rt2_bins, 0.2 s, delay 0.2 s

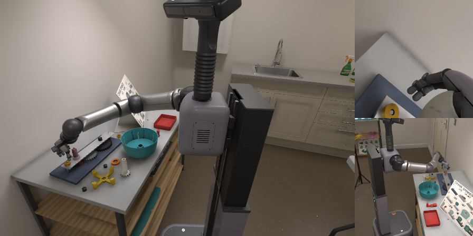R 630 -56 109, 0 0 -100, 87 -50 0, 42, tips 13 12 105, 20 67 105, 5 66 105, -8 34 55. Base. Camera 136 623 688, 0 -88 -47, -100 -1 3

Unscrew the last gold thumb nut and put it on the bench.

0 127 128 121 128 128 128 123 128 128 128 128 128 128 128 128 128 128 128 128 128 128 128
